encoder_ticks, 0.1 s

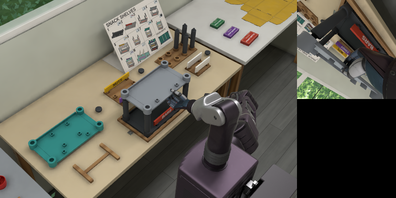R joints 47 60 -97 60 -97 -39 8, 571 -440 172, 89 9 45, 45 7 -89, 8, tips 14 32 102, 18 52 105, 4 54 105, -10 53 102, -23 48 92. Torso joints 792. Base. Camera -229 547 1405, 49 -51 -71, -72 -70 1
2581,2734,946,2732,946,1600,2139,8,14,32,102,18,52,105,4,54,105,-10,53,102,-23,48,92,792,0,0,2048

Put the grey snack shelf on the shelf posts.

2570,2715,944,2700,938,1580,2158,0,17,54,91,17,41,102,4,45,102,-11,51,101,-23,49,92,792,0,0,2048
